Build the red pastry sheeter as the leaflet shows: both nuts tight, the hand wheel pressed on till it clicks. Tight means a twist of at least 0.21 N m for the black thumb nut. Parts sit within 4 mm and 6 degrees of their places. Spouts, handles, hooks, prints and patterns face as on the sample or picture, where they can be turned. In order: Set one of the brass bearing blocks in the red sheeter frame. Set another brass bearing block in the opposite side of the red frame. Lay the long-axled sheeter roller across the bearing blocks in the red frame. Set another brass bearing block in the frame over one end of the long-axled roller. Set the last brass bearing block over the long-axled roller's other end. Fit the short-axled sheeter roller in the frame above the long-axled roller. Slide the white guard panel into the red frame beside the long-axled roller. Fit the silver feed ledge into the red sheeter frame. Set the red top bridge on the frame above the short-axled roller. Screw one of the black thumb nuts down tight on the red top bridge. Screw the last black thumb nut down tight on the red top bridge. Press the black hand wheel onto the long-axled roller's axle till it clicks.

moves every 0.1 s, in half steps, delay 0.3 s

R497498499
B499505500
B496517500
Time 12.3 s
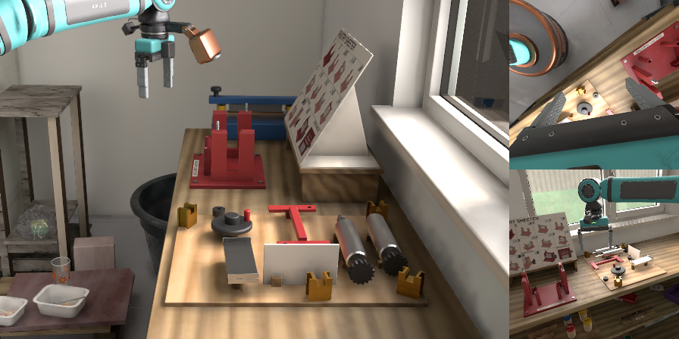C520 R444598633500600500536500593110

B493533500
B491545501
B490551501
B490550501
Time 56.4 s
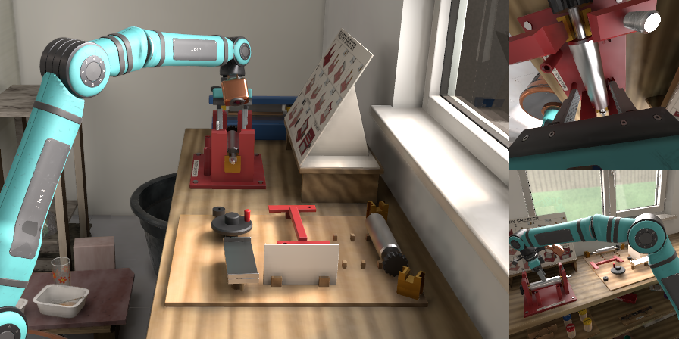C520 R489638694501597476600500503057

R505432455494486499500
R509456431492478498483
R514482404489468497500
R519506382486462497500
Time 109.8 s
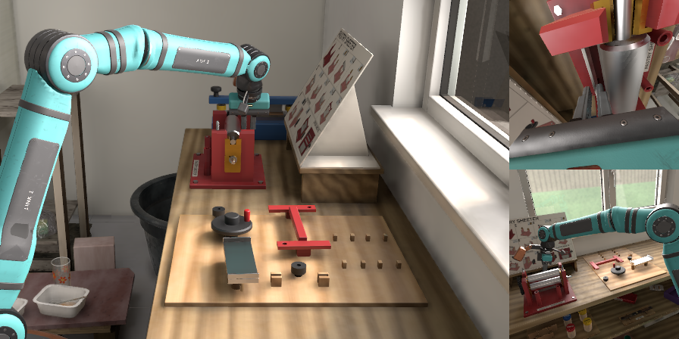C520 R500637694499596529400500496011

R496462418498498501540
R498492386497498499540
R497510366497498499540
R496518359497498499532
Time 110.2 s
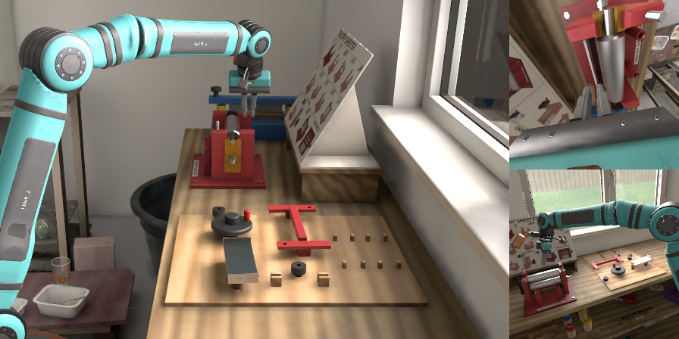C520 R500626688499596529400500496020

R496522357
R496522357496500500500
R496522357496500500500
R496522357494498499500
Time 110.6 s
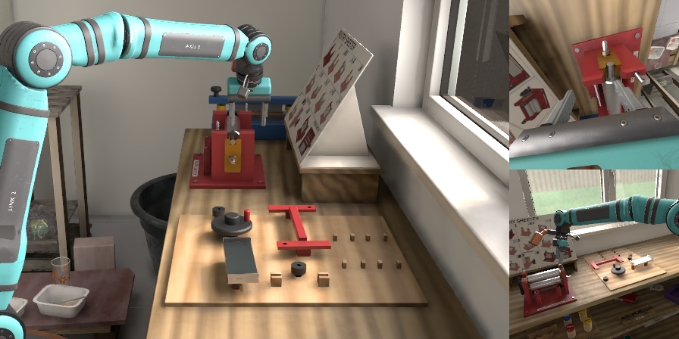C520 R499629662499596528400500494073

R496522357
R496522357494498499500
R498522356
R498522356496498500500
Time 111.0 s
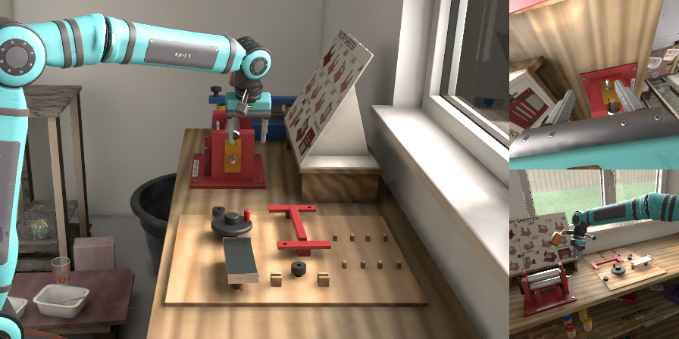C520 R499633641499597526400500494073

R498522356496498500500
R496522357
R496520357494500499500
R498522356494498499500
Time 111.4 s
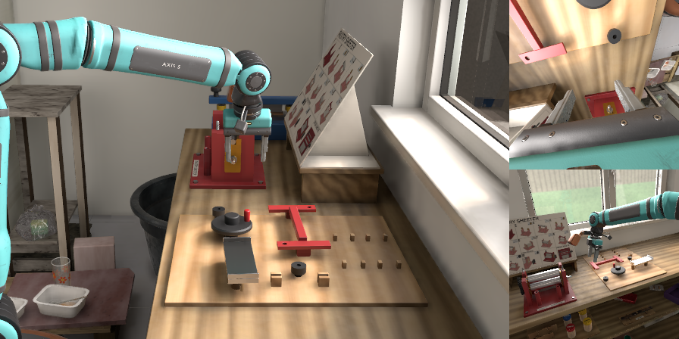C520 R499637617498597525400500493073

R498522356494498499500
R498522356496498500500
R498522356496500500500
R498520356494498499500
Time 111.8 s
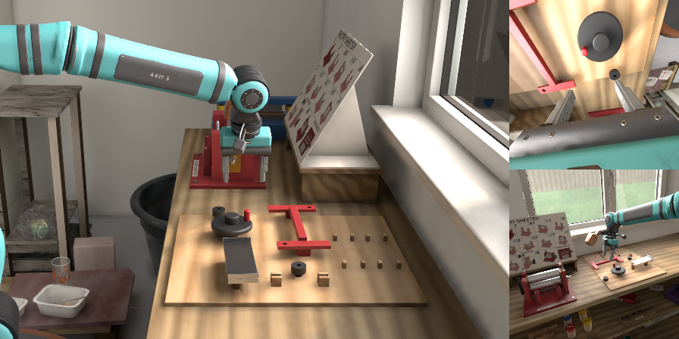C520 R498641593498597523400500492073

R498522356494498499500
R498522356494498499500
R499522357
R499520365496500500500
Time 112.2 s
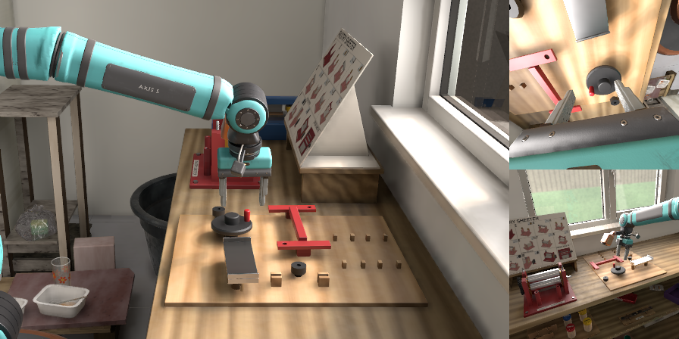C520 R497645568498598521400500491073

R499518376494500501500
R499514402
R500510432
R500504462497500499500
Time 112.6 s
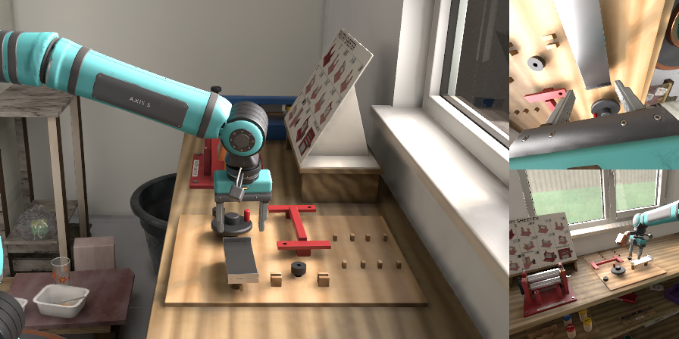C520 R497649545498598519400500490073

hold
hold
hold
hold
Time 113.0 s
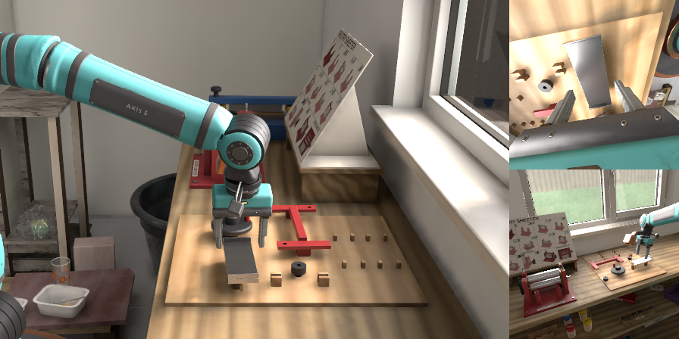C520 R497651537498598518400500490073

R498510501
R498522501
R498532501
R500536500
R497538499
